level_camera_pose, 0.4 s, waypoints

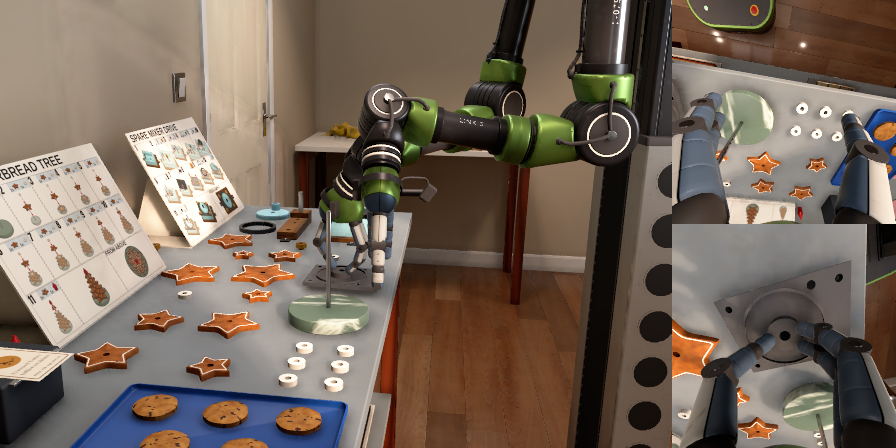R 13 410 1290, 0 100 0, 93 0 -37, 23, tips 0 -19 145, 12 22 147, -12 22 147. L 69 320 1004, 0 100 0, -8 0 -100, 126, tips 0 75 145, 12 -74 147, -12 -74 147. Base. Camera 1302, 0 25 97, 100 -1 0
R503602572500600500593500463023t500500500i500500500m500500500 L517580501500600500492500400126t500500500i500500500m500500500 B500500500

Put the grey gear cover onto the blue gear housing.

R503591573500600500591500459009t500524489i500482493m500480493
